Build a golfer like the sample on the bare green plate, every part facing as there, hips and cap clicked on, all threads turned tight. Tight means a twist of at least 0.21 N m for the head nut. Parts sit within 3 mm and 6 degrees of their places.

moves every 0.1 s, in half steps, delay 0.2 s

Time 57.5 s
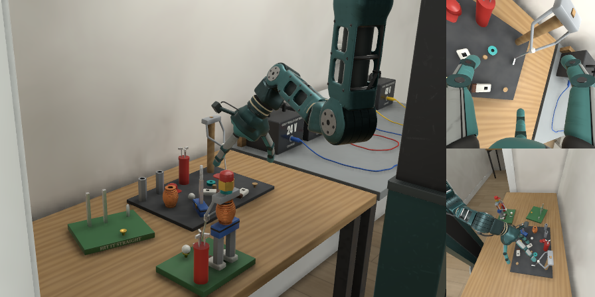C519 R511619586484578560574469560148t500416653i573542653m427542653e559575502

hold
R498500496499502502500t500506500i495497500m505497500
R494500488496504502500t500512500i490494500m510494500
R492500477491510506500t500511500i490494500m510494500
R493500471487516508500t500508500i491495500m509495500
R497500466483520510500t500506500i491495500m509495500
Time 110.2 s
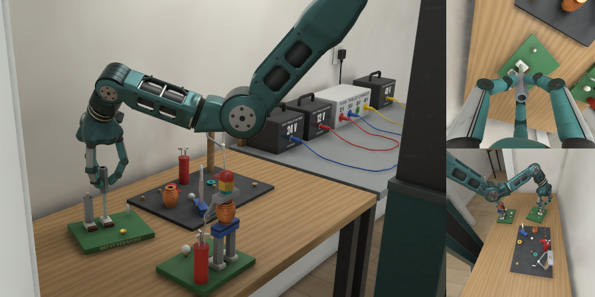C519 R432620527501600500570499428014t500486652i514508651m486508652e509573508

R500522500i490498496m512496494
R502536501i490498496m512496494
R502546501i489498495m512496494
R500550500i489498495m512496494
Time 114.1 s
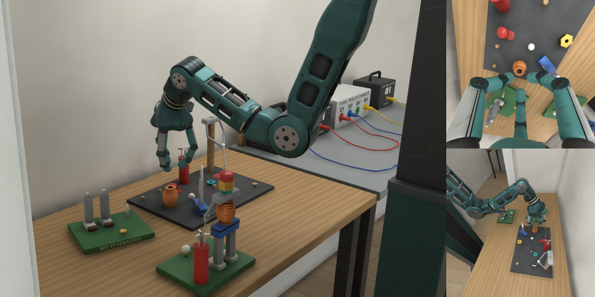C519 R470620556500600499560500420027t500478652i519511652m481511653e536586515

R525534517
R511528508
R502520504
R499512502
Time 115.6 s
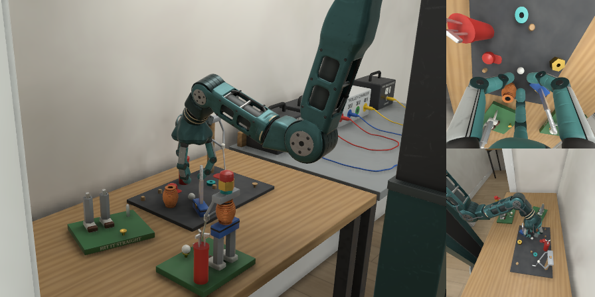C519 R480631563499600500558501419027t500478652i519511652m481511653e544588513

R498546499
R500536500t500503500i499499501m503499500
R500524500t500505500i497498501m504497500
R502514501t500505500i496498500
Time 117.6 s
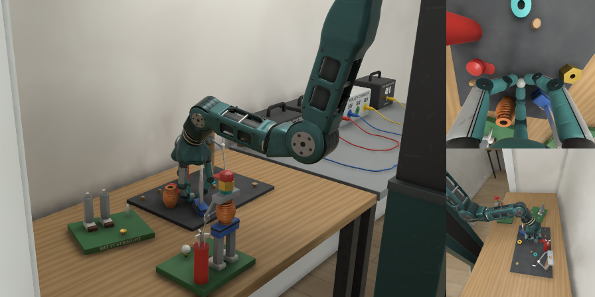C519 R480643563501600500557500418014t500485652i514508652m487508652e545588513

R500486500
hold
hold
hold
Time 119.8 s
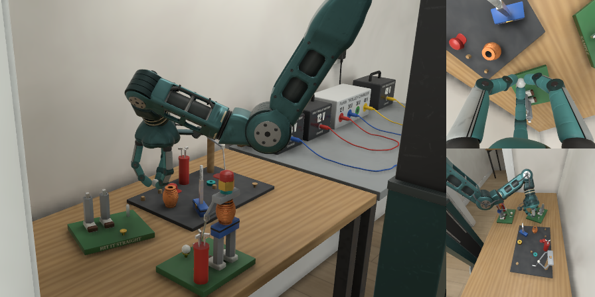C519 R460623535490600502461499408014t500485652i514508652m487508652e522581508

R489504478480558550500
R488504479472560544500
R487504481466562538500
R490504483463562533500
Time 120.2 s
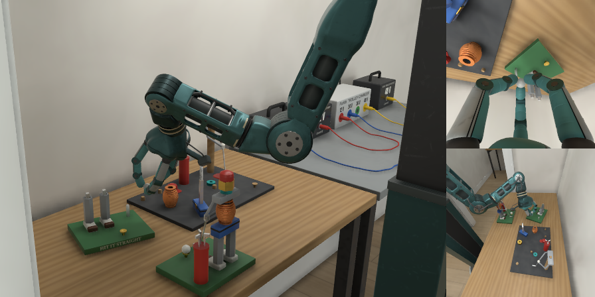C519 R457624529456590506433472432014t500485652i514508652m487508652e533586506

R490504483460564526500
R490506483456564521500
R489504485455564515500
R489504485455564508500
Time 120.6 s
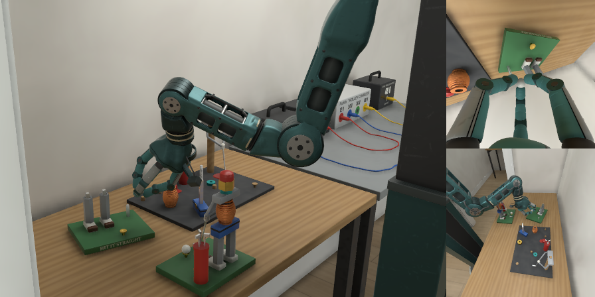C519 R454624525439579509422442477014t500485652i514508652m487508652e538587507

R487504484454564500500
R487506484453564494500
R487506484455564488500
R486506485458564480500
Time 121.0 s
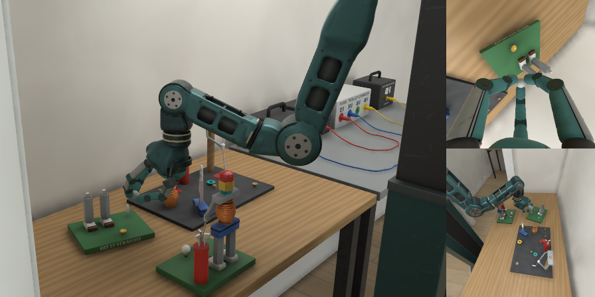C519 R451625522439578513429438534014t500485652i513508652m487508652e536587508

R486506485459562471500
R484508484462558464500
R483510483466552454500
R485510487473544447500
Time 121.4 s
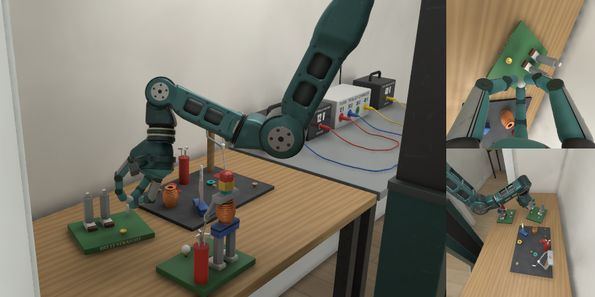C519 R449627518456589512449465579014t500485652i513508652m487508652e528583511

R487510491482536446500
R490512490488536465500
R492516490496540485500
R499520492500534497500
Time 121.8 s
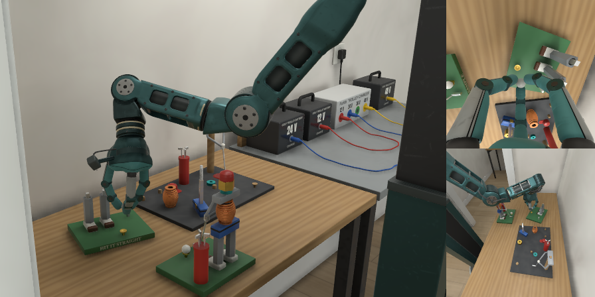C519 R446629515493600502473496596014t500485652i513508652m487508652e510573515

R500520493500524500500
R500518497499514502500i493495496m506495496
R498514499
hold
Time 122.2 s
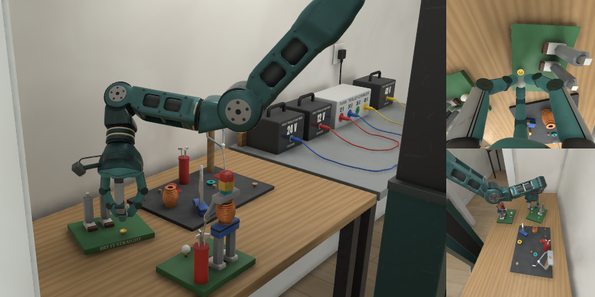C519 R445633513501600500496500600014t500485652i513508652m487508652e508572515

R500502500i493495496m506495497
hold
hold
hold
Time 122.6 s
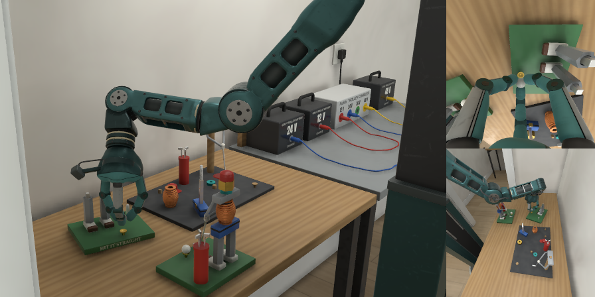C519 R445635513500600500499500600014t500485652i513508652m487508652e509573515

Ri493495497m506495497
Ri493495497m506495497
Ri493495497m506495497
Ri493495496m506495497
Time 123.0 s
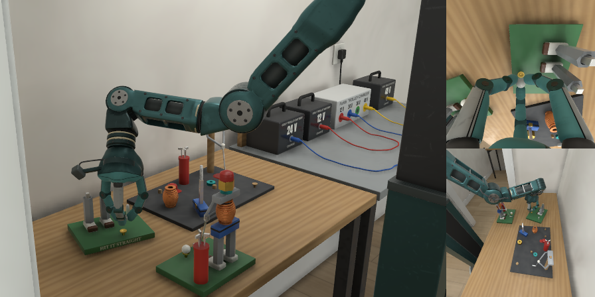C519 R445635513500600500499500600014t500485652i513508652m487508652e509573515

Ri493495496m506495497
R500502500i493495496m506495497
R500510500i493495496m506495497
R498518499i493495496m506495496
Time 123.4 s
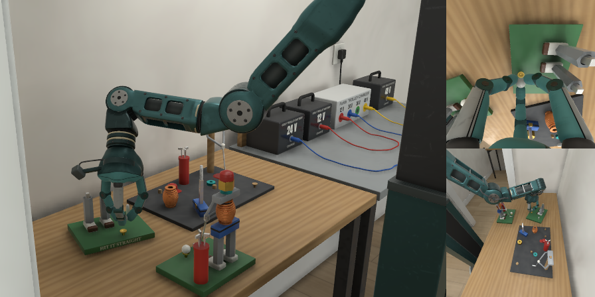C519 R445635513500600500499500600014t500485652i513508652m487508652e509573515

R498522499i493495496m506495496
R498520499i493495496m506495497
R500514500502498501500i493495496m506495497
R500510500t500504499i495496498m504496498
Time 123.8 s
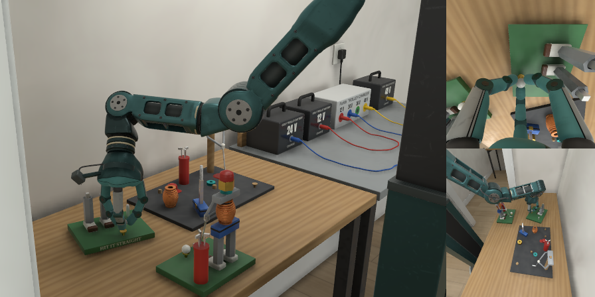C519 R445638513500600500499500600014t500485652i513508652m487508652e509572515

R500506500500500500500t500501499i498499499m502499499
Rt500499500i501500500m499500500
Ri501501500
Rt500498500i501501500m499501500
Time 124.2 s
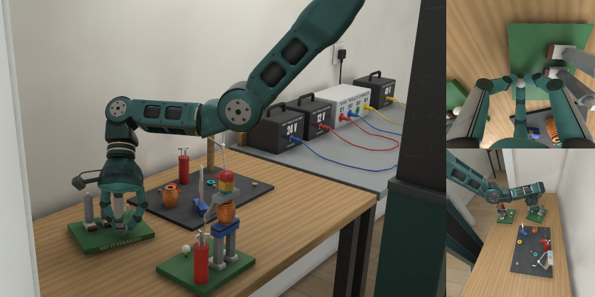C519 R445640513500600500498500600014t500485652i514508653m486508652e508572515

Rt500497500i502501500m498501500
Rt500496500i503502500m497502500
hold
hold
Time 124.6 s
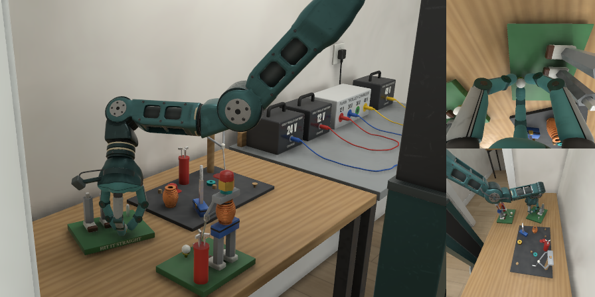C519 R445641513500600500498500600019t500482652i515509653m485509653e508572515

Rt500499500
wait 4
Rm499500500
hold
hold
hold
R500486500
R502470501
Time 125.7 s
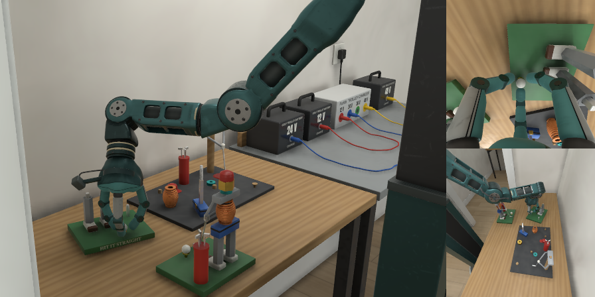C519 R445641513500600500498500600025t500479652i518510653m482511653e508572515

R503450507500502500500
R507436515500506500500
R514430536500518500500
R523434562500528500500t500497500i503501500m498501500
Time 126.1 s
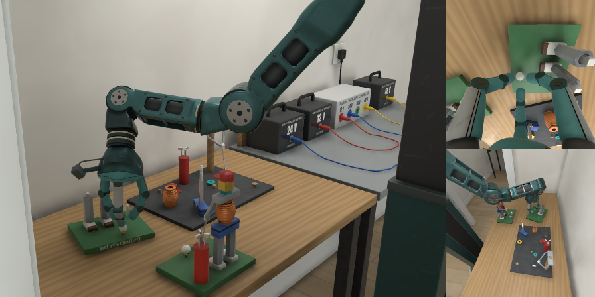C519 R445633514500600500499500600025t500479652i518510653m482511653e509573515

R527444577500536500500t500492500i507504500m493504500
R529458581498538499500t500491500i508505500m493504500
R530470582500538497500t500494500
R529478581501538498500
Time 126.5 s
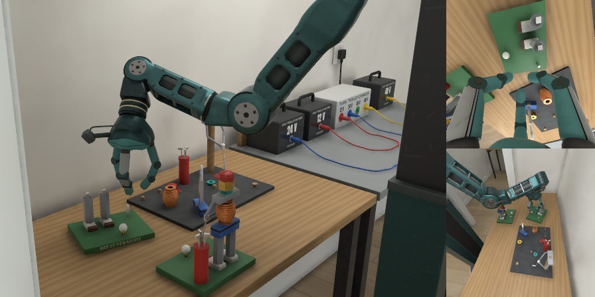C519 R450620527499600500520500598035t500474652i522513653m478513653e514575520

R529482581500538500500
R529486581500538500500
R529488581501536498500
R529490584501536498500
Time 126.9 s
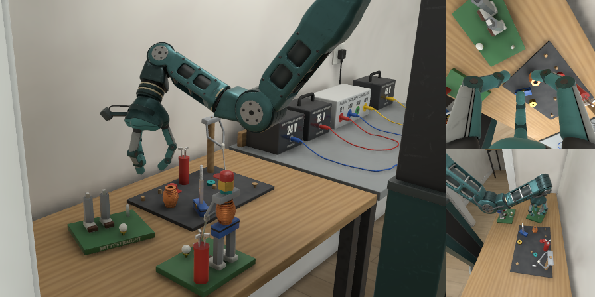C519 R456615544499600499547501588044t500470652i526515653m474515653e519576526

R529492584502538501500
R529496581502538501500
R529498581500538500500
R529498581501538498500
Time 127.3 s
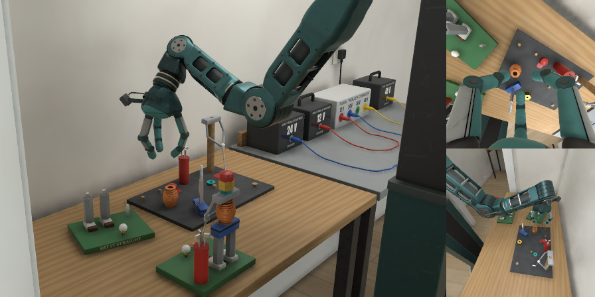C519 R463613561499600500569501572044t500470652i526515653m474515653e522576533

R528502578501536498500
R526504574502534501500
R523508565502530501500
R518510554500524500500
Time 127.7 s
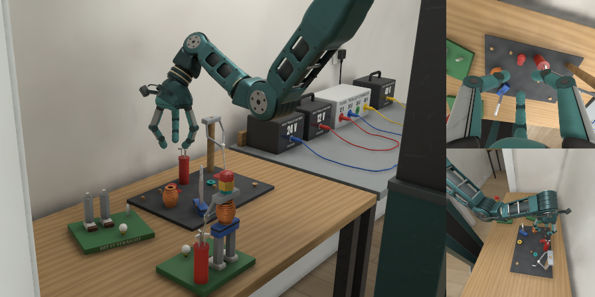C519 R469613578500600500586500551044t500470652i526515653m474515653e526574539

R514512539501518498500
R511514527501512498500
R504514512502506501500
R500510503502502501500
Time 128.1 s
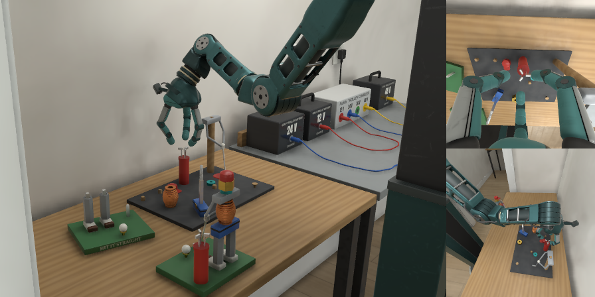C519 R473615589500600500593500536044t500470652i526515653m474515653e528573544

hold
R500502500
hold
R500500500
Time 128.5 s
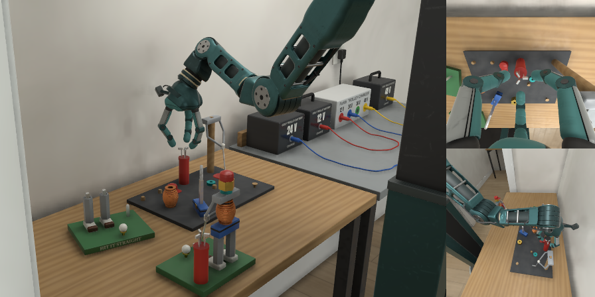C519 R473617590500600500594500535044t500470652i526515653m474515653e528573544

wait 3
R500510500
R501522498500498500500
R501540498
R500550500
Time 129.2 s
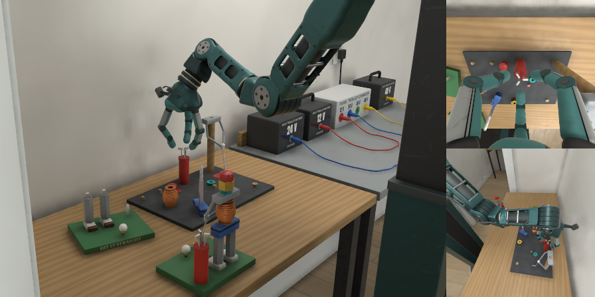C519 R473619590500600500594500535044t500470652i526515653m474515653e528573544

R500554500
R500550500
R500542500
R500530500t500503500i497498500m503498500
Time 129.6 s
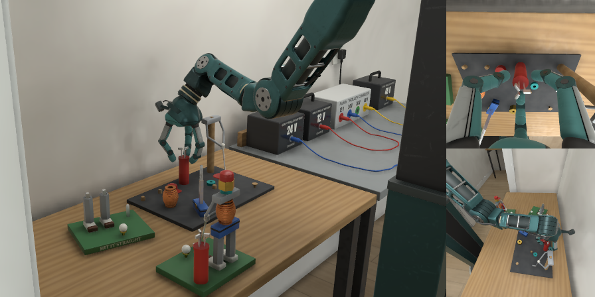C519 R473629590500600500593500535044t500470652i526515653m474515653e529574543

R500518500t500508500i492495500m505497500
R500510500t500510500i495497500
R500506500t500505500i494497500m505497500
Rt500504500i496498500m505497500
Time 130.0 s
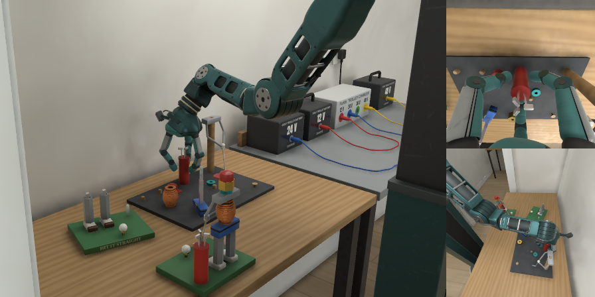C519 R473635590500600500593500536034t500475652i522513653m478513653e529574543

Rt500503499i495497498m504498498
Rt500506498i492495496m507496497
Rt500506497m507496496
hold
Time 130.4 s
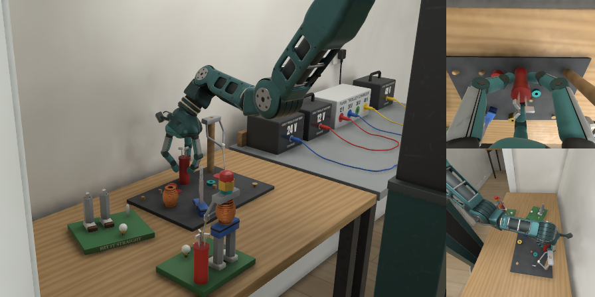C519 R473635590500600500593500535026t500479652i518511653m481511652e529574543

hold
R500498500i492495496
R500492500
R500486500
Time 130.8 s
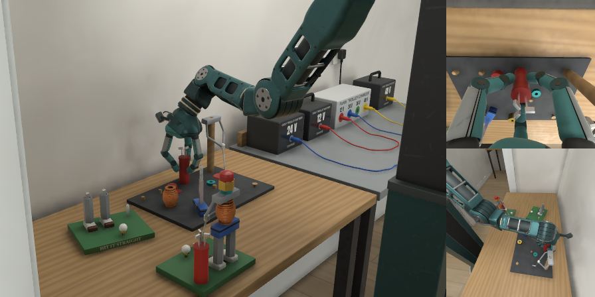C519 R473635590500600500593500535024t500480652i518510652m482510652e529574543

R501480498t500506498
R501476498
R500478500i491495496m507496497
R500484500t500507497i490494495m508495496
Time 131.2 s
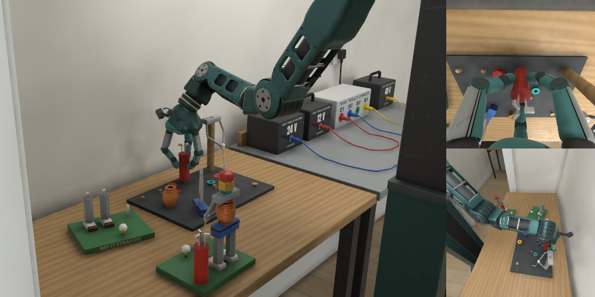C519 R473632590500600500593500535024t500480652i518510652m482510652e529574543

R500490500t500508497m509495496
hold
hold
hold
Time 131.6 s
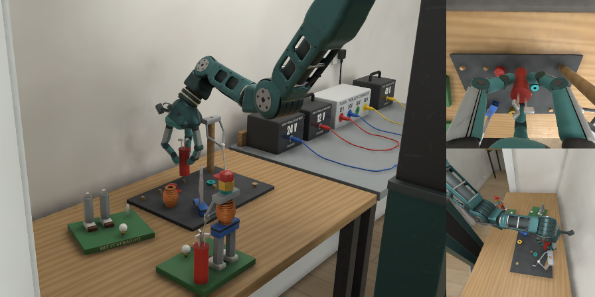C519 R473629590500600500594500535024t500480652i518510652m482510652e529574543

hold
R497486498
R496472492500502500500
R485462472500506500500
R474458450499512502500
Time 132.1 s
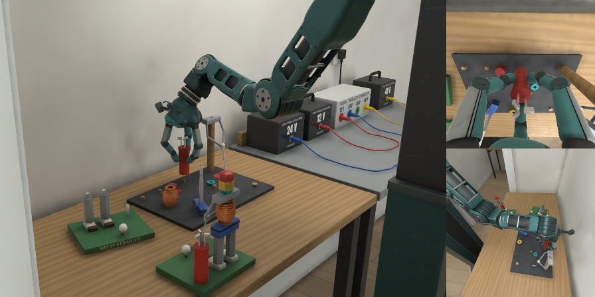C519 R473627589500600500594500535024t500480652i518510652m482510652e529574543

R463462428499518502500
R456470413500522500500
R452478405500522500500
R449484406502522501500
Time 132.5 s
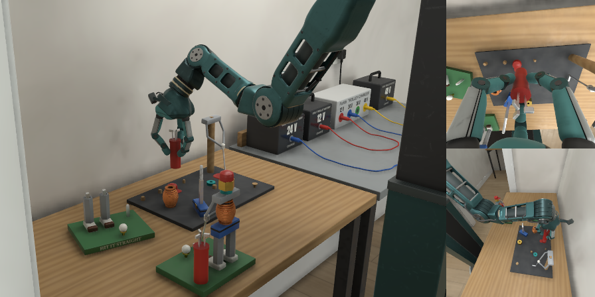C519 R467620578499600500597501526024t500480652i518510652m482510652e528577537

R449492406500524503500
R449496406499524502500
R452500408499522502500
R454502412500522503500
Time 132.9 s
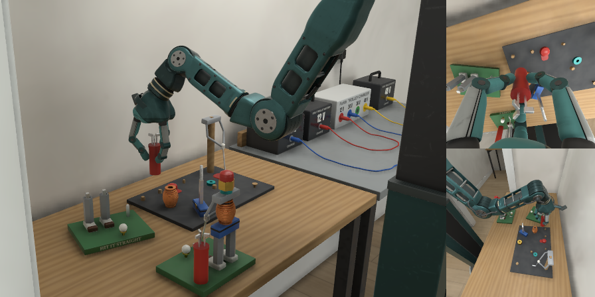C519 R456617558498600501600502509024t500480652i518510652m482510652e527580526

R461508424499520502500
R467512438499516502500
R478516458500510500500
R487516474500506500500
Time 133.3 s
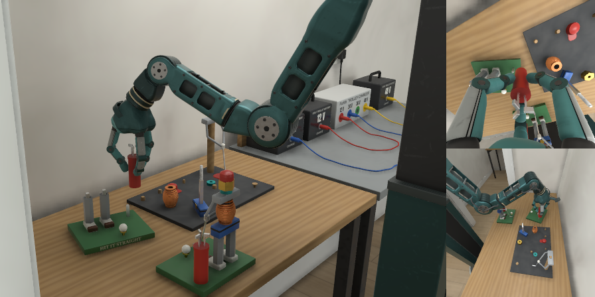C519 R446618540498600501600503494024t500480652i518510652m482510652e524581517

R492514487
R498510496
R500506500
hold
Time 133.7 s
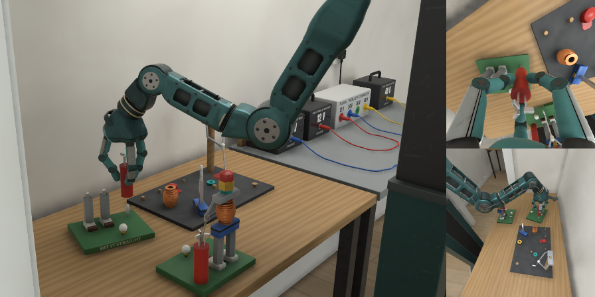C519 R444621535498600501599502490024t500480652i518510652m482510652e523581514

hold
hold
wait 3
R500510500500488500500
R500520500498478499500
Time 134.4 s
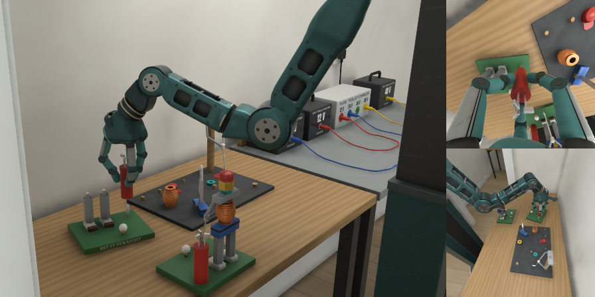C519 R444621535497600501599503490024t500480652i518510652m482510652e524581514

R502526501498482499500
R500522503500492500500t500508496m508495496
R500518500
R500512500
